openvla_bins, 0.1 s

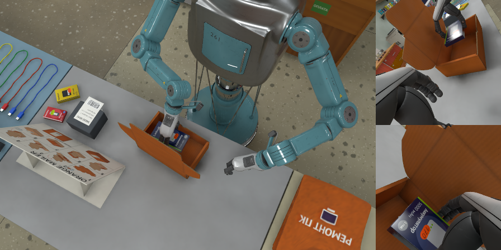R -67 44 1299, 2 38 92, -49 81 -33, 69, tips 15 6 125, 21 89 126, 4 90 125. L 191 161 1222, 1 38 92, 99 -11 4, 54, tips 15 -12 125, 21 -81 126, 4 -81 125. Base. Camera 2170, -1 -38 -92

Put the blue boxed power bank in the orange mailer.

129 135 142 127 129 131 144 128 128 128 128 128 128 128 128 128 128 128 128 128 128 128 143 128 128 128 128 128 128 128 128 128 128 128 128
